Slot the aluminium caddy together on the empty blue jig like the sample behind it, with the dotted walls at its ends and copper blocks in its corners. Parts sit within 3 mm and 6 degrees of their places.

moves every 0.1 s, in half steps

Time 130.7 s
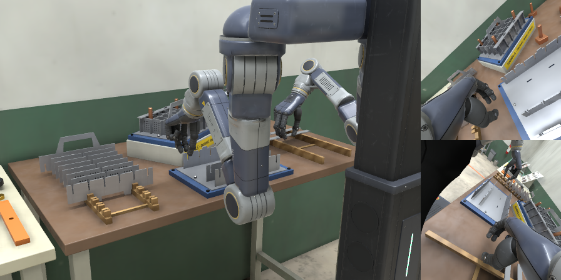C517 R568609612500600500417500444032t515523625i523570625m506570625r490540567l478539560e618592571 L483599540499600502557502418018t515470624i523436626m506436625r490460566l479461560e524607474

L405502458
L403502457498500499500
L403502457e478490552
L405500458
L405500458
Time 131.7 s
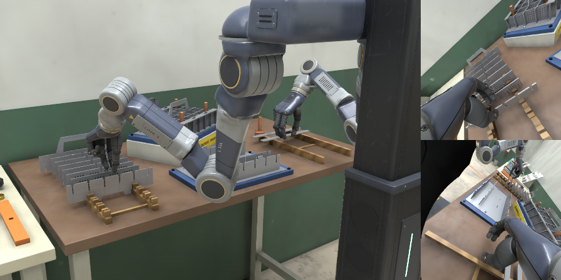C517 R568609612500600500417500444032t515523625i523570625m506570625r490540567l478539560e618592571 L437604521501600500557500418018t515470624i523436626m506436625r490460566l479461560e507601493

L498518495
hold
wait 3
L501500498
hold
hold
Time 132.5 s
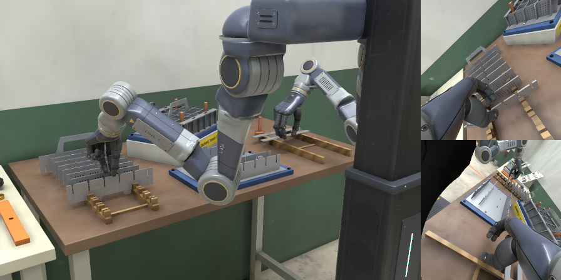C517 R568609612500600500417500444032t515523625i523570625m506570625r490540567l478539560e618592571 L436606520500600500557500418018t515470624i523436626m506436625r490460566l479461560e508602491

hold
L501512498t500497501i500505500m500504500
L501524498t500496501i500506500m500505500
L501530498t500496500i500506500m500505500
L500526500t500494500i500506500m500505500
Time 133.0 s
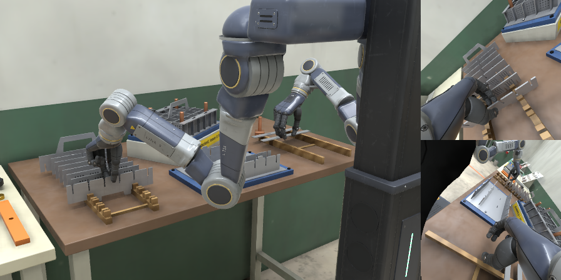C517 R568609612500600500417500444032t515523625i523570625m506570625r490540567l478539560e618592571 L436611520500600500557500418009t515466625i523442626m506441626r490460566l479461560e510603489

L500516500t500494500i500506500m500505500
Lt500495500i500506500m500505500
L501500498t500495500i500505500m500506500
Lt501492497i499505498m500503498
Lt503477490i497512494m499509494r500499498l500500498
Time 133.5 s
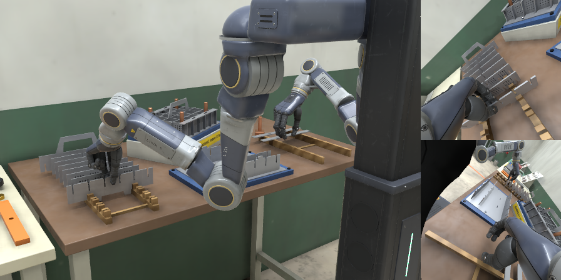C517 R568609612500600500417500444032t515523625i523570625m506570625r490540567l478539560e618592571 L436613520500600500557500418000t515461625i524447626m506447626r490460566l479461560e511604488

Lt505463479i495518490m499515489r500500497l501500497
Lt506461477i495520489m499518489
Li494521489r500500497l501499497
Lt506463478r500500497
Ll500500498
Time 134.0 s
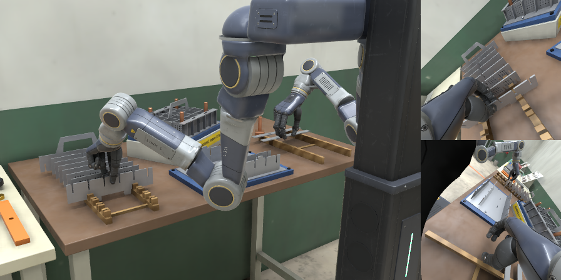C517 R568609612500600500417500444032t515523625i523570625m506570625r490540567l478539560e618592571 L436613520500600500557500418000t515459624i524447625m505447624r490460561l479460555e511604488

Lr500500498l502503502
hold
Ll502502503
Ll502502504
hold
Ll502502504
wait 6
L503498499
hold
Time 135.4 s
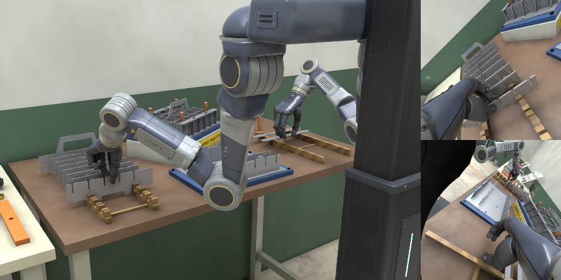C517 R568609612500600500417500444032t515523625i523570625m506570625r490540567l478539560e618592571 L436613521500600500557500418000t515459624i524447625m505447625r490460560l481466561e511604488

hold
hold
L502480496
L502458496
L503430499
L509408504e457468556
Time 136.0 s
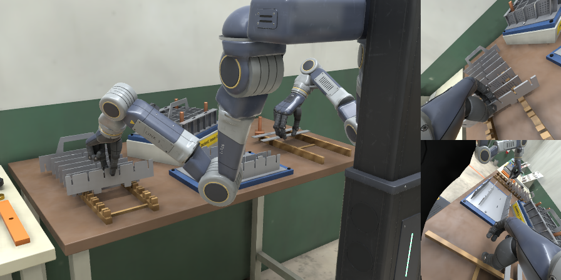C517 R568609612500600500417500444032t515523625i523570625m506570625r490540567l478539560e618592571 L437607520500600500557500418000t515459624i524448625m505447625r490460560l481466562e507601492

L532418522498500499500
L559444545
L580470558499502497500
L588488563497502497500
L588498563497500497500
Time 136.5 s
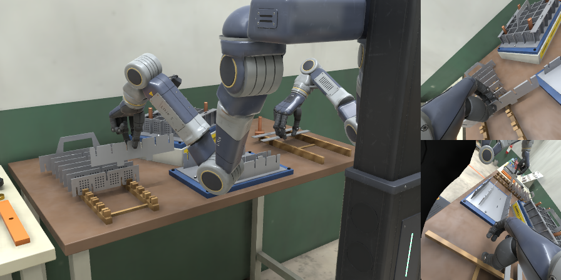C517 R568609612501600500417500444032t515523625i523570625m506570625r490540567l478539560e618592571 L453591533501600498556498417000t515459624i524448625m505447625r490460560l481466562e509599499

L588500563
L588500563499500497500
L588500563497500497500
L588498565
L588498565499502497500e533494514
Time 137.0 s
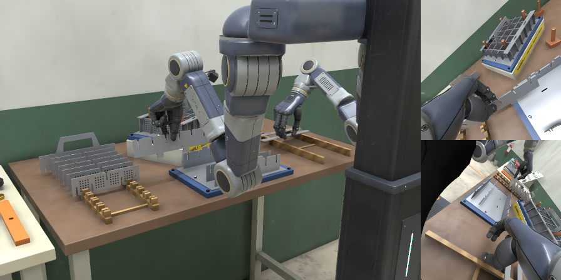C517 R568609612500600500417500444032t515523625i523570625m506570625r490540567l478539560e618592571 L477592550503600496557495418000t515459624i524448625m505447625r490460560l481466562e519601498

L587498562499502497500
L587498562499500497500
L587498562499500497500
L587500562499500497500
L580508558499500497500
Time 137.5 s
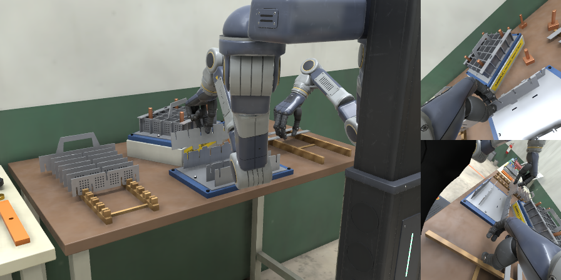C517 R568609612500600500417500444032t515523625i523570625m506570625r490540567l478539560e618592571 L501592568505600494556492418000t515459624i524448625m505447625r490460560l481466562e527598503

L569518548
L542532529
L518544510498500499500
L503548499
L499544497
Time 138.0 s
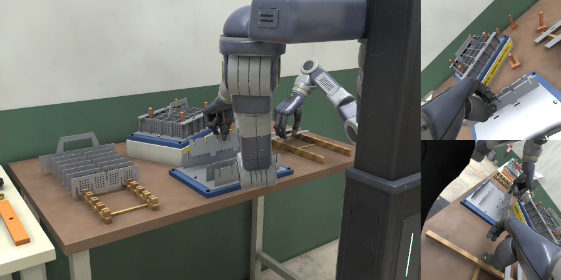C517 R568609612500600500417500444032t515523625i523570625m506570625r490540567l478539560e618592571 L511601576506600492556491418000t515459624i524448625m505447625r490460560l481466562e530599500

L499538497
L499528497
L499516497
L499506497
hold
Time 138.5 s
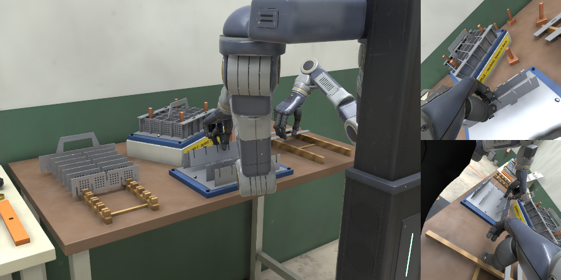C517 R568609612500600500417500444032t515523625i523570625m506570625r490540567l478539560e618592571 L511608576506600493556491418000t515459624i524448625m505447625r490460560l481466562e529601496

L499500497
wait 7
L497498497
hold
hold
hold
hold
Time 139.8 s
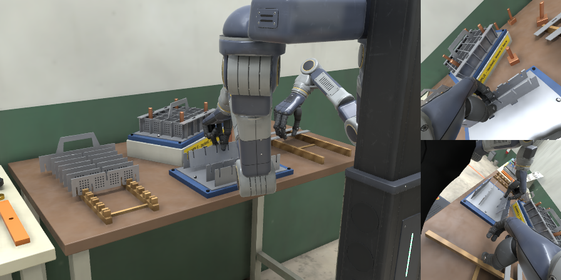C517 R568609612500600500417500444032t515523625i523570625m506570625r490540567l478539560e618592571 L511608576506600493556491418000t515459624i524448625m505447625r490460560l481466562e529601496

L500500496500498500500
hold
L498502495499496502500
hold
L500500496498498499500
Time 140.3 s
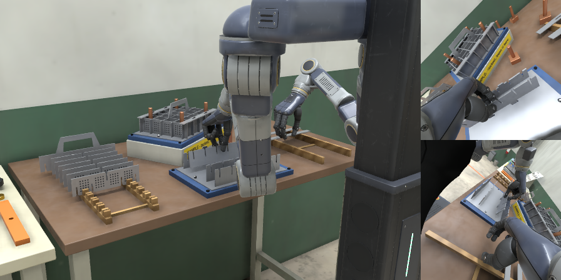C517 R568609612500600500417500444032t515523625i523570625m506570625r490540567l478539560e618592571 L510609575505600492558491419000t515459624i524448625m505447625r490460560l481466562e529601495

L500500496
L499502497
L497502501
L497500503
L497498503
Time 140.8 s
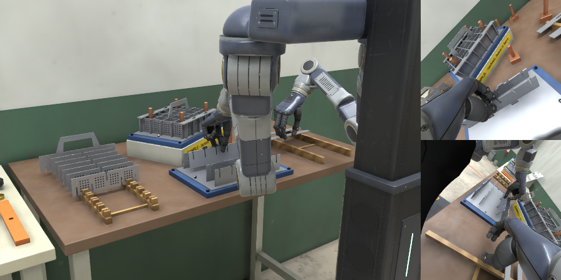C517 R568609612500600500417500444032t515523625i523570625m506570625r490540567l478539560e618592571 L510609576506599491559490420000t515459624i524448625m505447625r490460560l481466562e529601496

L497500503502500501500
L500502496508500506500
L506504485515500511500
L510510480517500511500
L510514482515500511500
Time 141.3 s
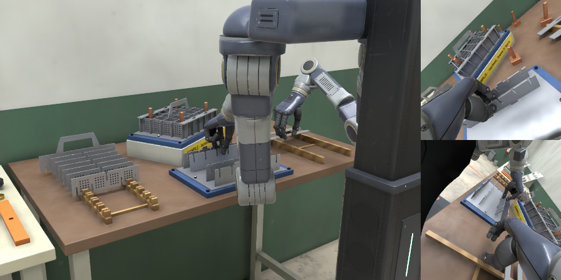C517 R568609612500600500417500444032t515523625i523570625m506570625r490540567l478539560e618592571 L511611574499600502559502419000t515458624i524447625m505447625r490460560l481466562e528604489

L507510488508500506500
L503504493504500502500
L502502496502500501500
hold
hold
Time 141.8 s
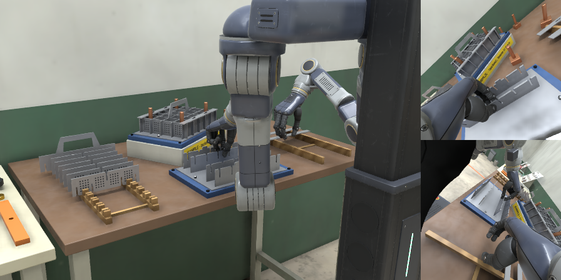C517 R568609612500600500417500444032t515523625i523570625m506570625r490540567l478539560e618592571 L512612574496600505559506419000t515458624i524447625m505447625r490460560l481466562e528605484

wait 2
Lt503480491i497511495m500510495l500500501
L499502497t501500500i500501500m500501500l500499500
L499500497t500501500i500498500m500499500l501500500
L500496496t500502500i500497500m499497500l501500500
L499484497t500502500i500496500m500496500
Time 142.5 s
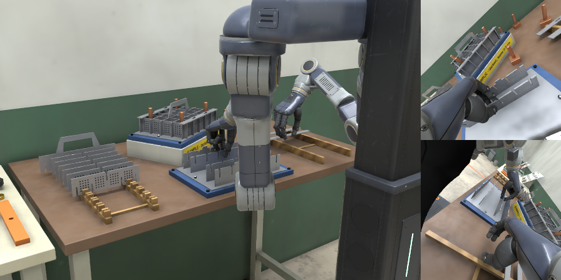C517 R568609612500600500417500444032t515523625i523570625m506570625r490540567l478539560e618592571 L512612574497600505559506419002t515462624i525445626m505444625r490460560l481466562e528605484

L497466497t500508500i500491500m500492500r500500502l500499500
L489442491t500508500i499492500r500500503l499498499
L477428484m501495500r500500504
L448448469498500499500m501498500r500499503l499497498
L422478454r500500502
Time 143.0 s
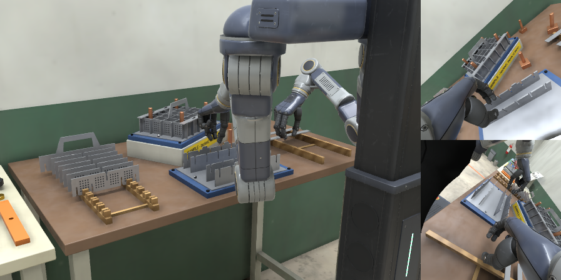C517 R568609612500600500417500444032t515523625i523570625m506570625r490540567l478539560e618592571 L503599569497600504559505419018t515469624i524436626m506437625r490459564l479463560e528603491

L410496447498502499500r500500502l500498499e488506486
L410500447
L411502448498500499500r500500502l500499500
L410502447498500499500
L410500447
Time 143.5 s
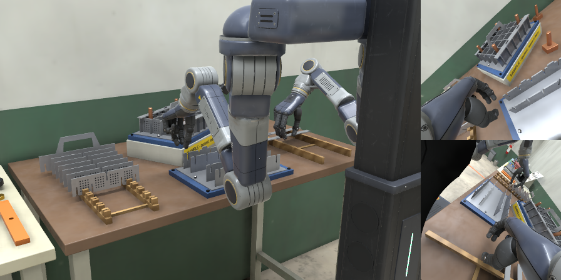C517 R568609612500600500417500444032t515523625i523570625m506570625r490540567l478539560e618592571 L479599555498600503558504419018t515470624i524436626m506436625r490459566l479461560e524604488

L411502448498500499500
L411502448
L411502448498502499500
L411500448
L411500448
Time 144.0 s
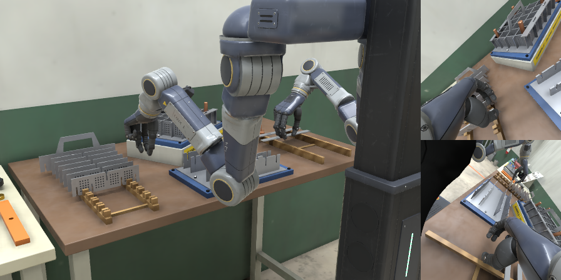C517 R568609612500600500417500444032t515523625i523570625m506570625r490540567l478539560e618592571 L454600541499600502557502418018t515470624i524436626m506436625r490459566l479461560e516603492

L411502448498500499500
L411502448
L416508452e455480524
L425518456500500500500
L453526472
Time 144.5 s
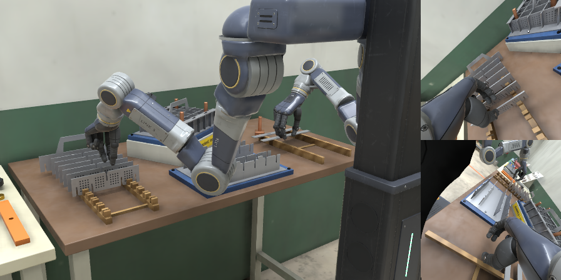C517 R568609612500600500417500444032t515523625i523570625m506570625r490540567l478539560e618592571 L432603529500600500557500418018t515470624i524436626m506436625r490459566l479461560e504598498

L480528485
L496518494
hold
hold
hold
hold
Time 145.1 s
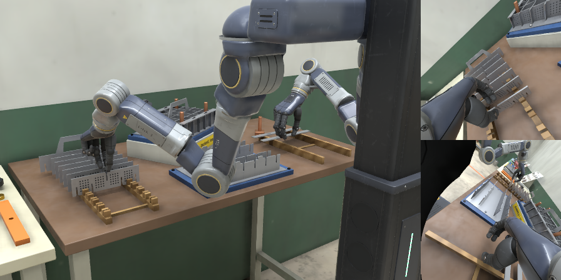C517 R568609612500600500417500444032t515523625i523570625m506570625r490540567l478539560e618592571 L431606528500600500557500418018t515470624i524436626m506436625r490459566l479461560e504599496

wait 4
L503500499
hold
hold
hold
L500510500t500496500i500506500m500505500
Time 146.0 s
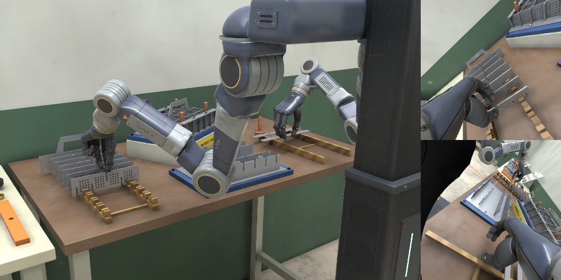C517 R568609612500600500417500444032t515523625i523570625m506570625r490540567l478539560e618592571 L431606528500600500557501418018t515470624i524436626m506437625r490459566l479461560e505599496

L500524500498500499500
L501530498i500506500m500505500
L501528498t500497501i500506500m500505500
L503516499t500497501i500506500m500505500
Lt500496500i500506500m500505500
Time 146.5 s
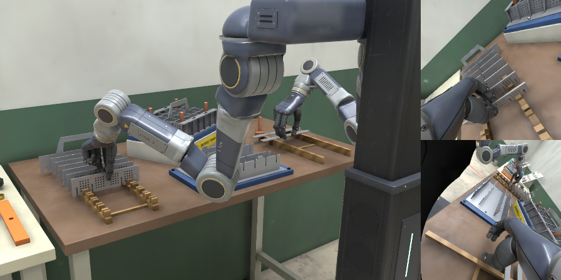C517 R568609612500600500417500444032t515523625i523570625m506570625r490540567l478539560e618592571 L431613528500600500557499418004t515464625i524446626m506445625r490459566l479461560e507601493

L501500498t500494500m500505500
Lt500494500m500504500
L501500498t501491497i498506498m500503498r500500499
Lt503476489i496513494m499510493r500500497l500499498
Lt505464479i494520490m498517489l501500497
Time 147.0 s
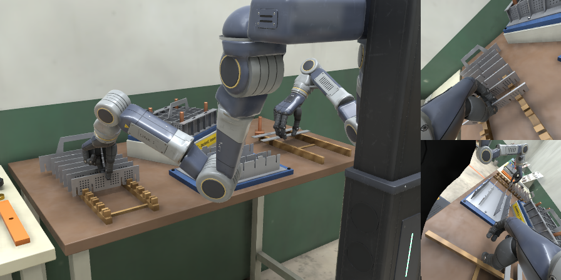C517 R568609612500600500417500444032t515523625i523570625m506570625r490540567l478539560e618592571 L431613528500600500557499418000t515461624i524448626m507448625r490459564l479461559e507601493

Lt506461477i494521489m498518489r500500497l501500497
Li494522489m498518489r500500497l501499497
Ll501500497
Lr499500498l502503502
Lt506462478l502503503
hold
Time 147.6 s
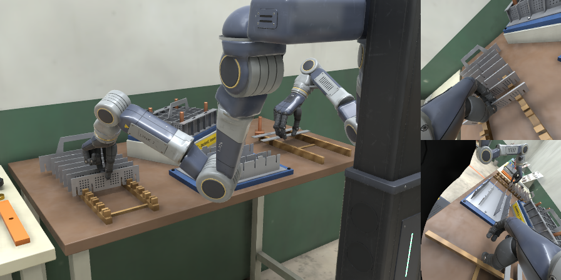C517 R568609612500600500417500444032t515523625i523570625m506570625r490540567l478539560e618592571 L431613529500600500557500418000t515460624i523448626m506448625r490460561l480462556e507601493

Ll502502504
hold
Ll502502504
hold
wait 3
L502484496
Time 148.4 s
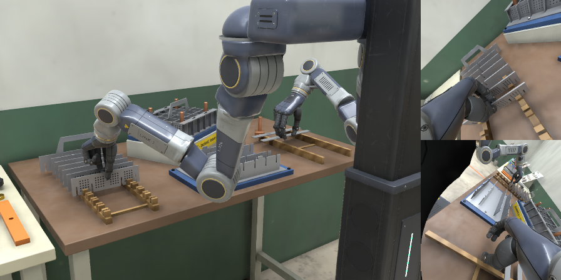C517 R568609612500600500417500444032t515523625i523570625m506570625r490540567l478539560e618592571 L431613529500600500557500418000t515460624i523448626m506448625r490460561l481466562e507601493

L503468497500502500500
L513458501500510500500
L524456504500520500500
L534464508500528500500
L537474509500534500500
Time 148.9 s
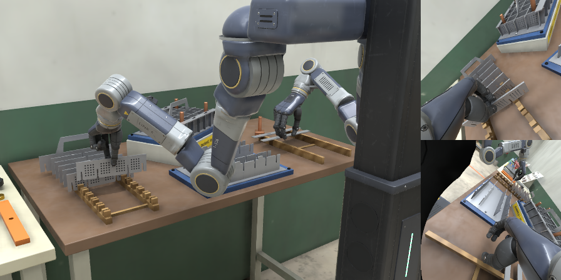C517 R568609612500600500417500444032t515523625i523570625m506570625r490540567l478539560e618592571 L436603530500600500545500411000t515460624i523448626m506449624r490460561l481466562e504599496

L542482509500536500500
L542482509501534498500
L542482509501534498500
L540482508500534500500
L537484509500532500500
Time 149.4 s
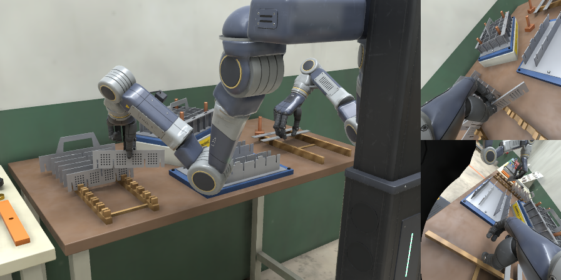C517 R568609612500600500417500444032t515523625i523570625m506570625r490540567l478539560e618592571 L448598533499600500511500401000t515460624i523448626m506449624r490460561l481466562e502598497

L533482509502528501500e482500486
L537484511501528498500e469510450
L548488514501530498500e465512438
L563490520501534498500e475510451
L578492531502534496500e490506472
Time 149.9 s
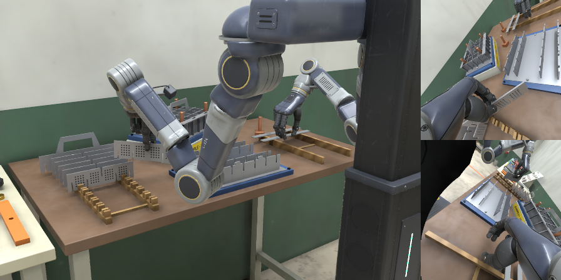C517 R568609612501600500417500444032t515523625i523570625m506570625r490540567l478539560e618592571 L459595537499600500485500401000t515460624i523448626m506449624r490460561l481466562e496600487

L587492541503532497500e501504487
L592494545503530497500e507504499
L592496545503528497500
L591498547503526497500
L591500547503526497500
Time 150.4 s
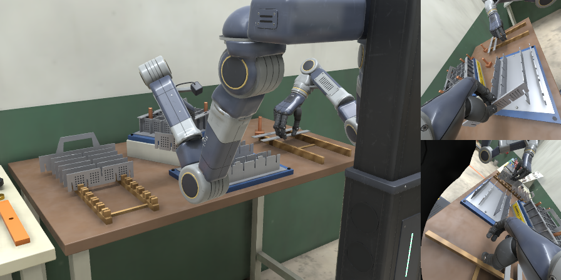C517 R568609612500600500417500444032t515523625i523570625m506570625r490540567l478539560e618592571 L486594551502600502456503410000t515460624i523448626m506449624r490460561l481466562e498601487

L591500547503526499500
L591498547503524499500
L591498547503524497500
L591498547503524497500
L591498547503526497500
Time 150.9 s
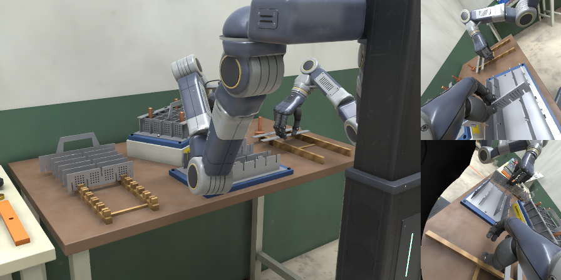C517 R568609612500600500417500444032t515523625i523570625m506570625r490540567l478539560e618592571 L511594564504600503436505423000t515460624i523448626m506449624r490460561l481466562e502600493

L590498544503526497500
L590498544503524497500
L589500546503524499500
L587500545503524499500
L575504538503520497500
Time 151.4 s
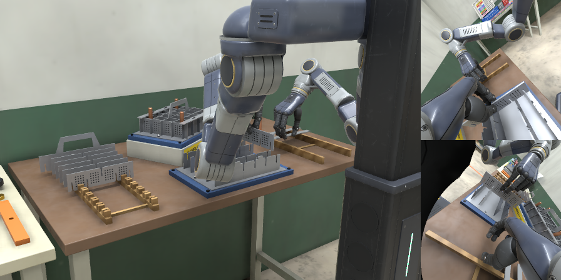C517 R568609612500600500417500444032t515523625i523570625m506570625r490540567l478539560e618592571 L535595577506600503420506441000t515460624i523448626m506449624r490460561l481466562e504595504

L548512525503514497500
L522516509
L506508500503502499500
hold
hold
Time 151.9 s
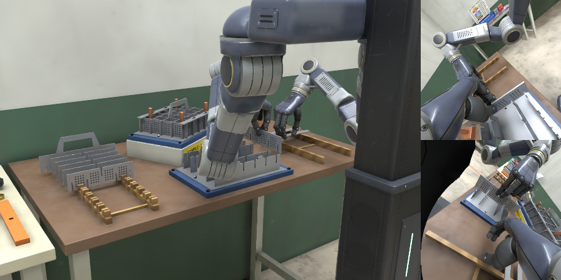C517 R568609612500600500417500444032t515523625i523570625m506570625r490540567l478539560e618592571 L540597580507600504417508445000t515460624i523448626m506449624r490460561l481466562e506594506

hold
hold
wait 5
L497498497
hold
hold
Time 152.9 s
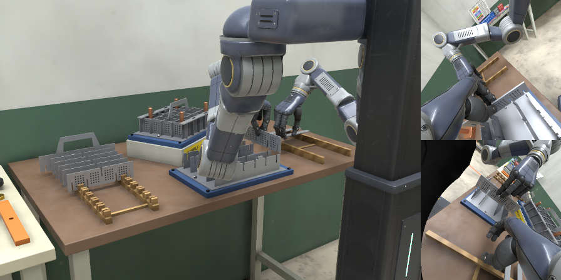C517 R568609612500600500417500444032t515523625i523570625m506570625r490540567l478539560e618592571 L540597580507600504417508444000t515460624i523448626m506449624r490460561l481466562e506594506

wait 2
L502500496499500502500
hold
L502502496497502503500
L500502496495502502500
L500502496
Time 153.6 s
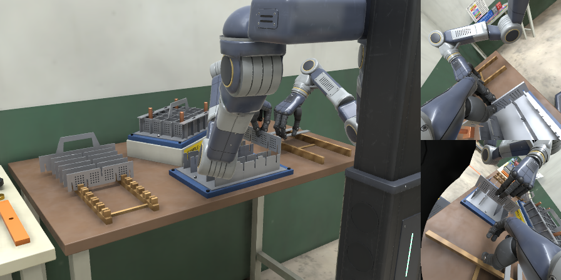C517 R568609612500600500417500444032t515523625i523570625m506570625r490540567l478539560e618592571 L540598579505600501417505445000t515460624i523448626m506449624r490460561l481466562e506594507

L500502496497502501500
L502506496
L501508498
L499510497
L499510497
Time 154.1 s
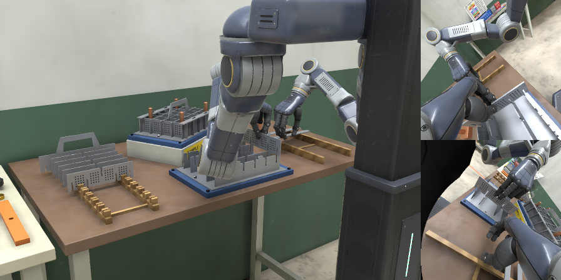C517 R568609612500600500417500444032t515523625i523570625m506570625r490540567l478539560e618592571 L540600579505600500416504446000t515460624i523448626m506449624r490460561l481466562e506594506

L499510497
L499510497
L498510499
L498510499
L498508499
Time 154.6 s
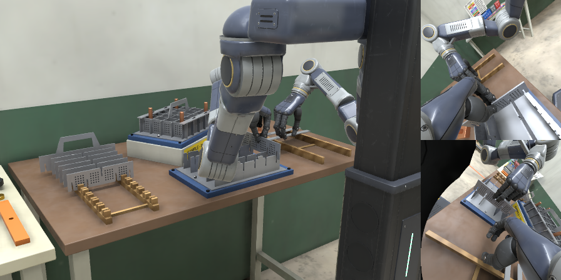C517 R568609612500600500417500444032t515523625i523570625m506570625r490540567l478539560e618592571 L540603580505600500416504446000t515460624i523448626m506449624r490460561l481466562e506595505

L498508499
L498510499
L498510499
L499508497
L499508497
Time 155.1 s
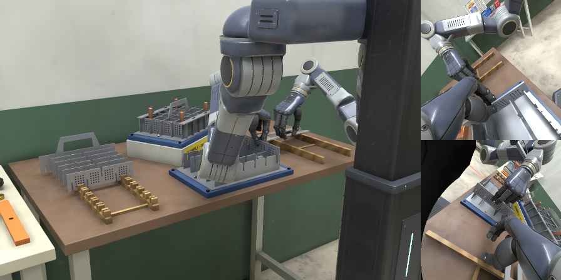C517 R568609612500600500417500444032t515523625i523570625m506570625r490540567l478539560e618592571 L540606580505600500416504446000t515460624i523448626m506449624r490460561l481466562e507596504

L499510497
L499510497
L501510498
L501510498
L499510497
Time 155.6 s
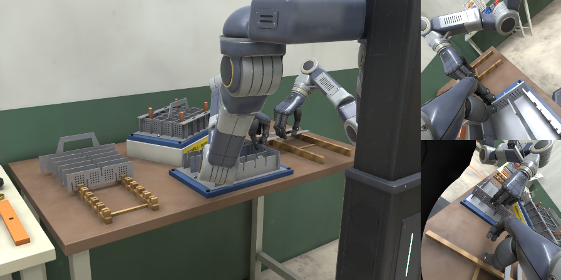C517 R568609612500600500417500444032t515523625i523570625m506570625r490540567l478539560e618592571 L540609580505600500416504446000t515460624i523448626m506449624r490460561l481466562e507597503

L499510497
L499508497
L499508497
L499510497
L501508498
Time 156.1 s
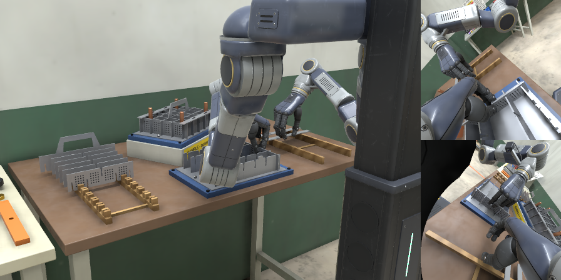C517 R568609612500600500417500444032t515523625i523570625m506570625r490540567l478539560e618592571 L540612580505600500416504446000t515460624i523448626m506449624r490460561l481466562e507597501

hold
hold
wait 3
L499502497t503475489i497514494m499511494l500500501
Lt500496499i499502499m500502499l500500501
L499504497t500501500i499499500m501499500l501500500
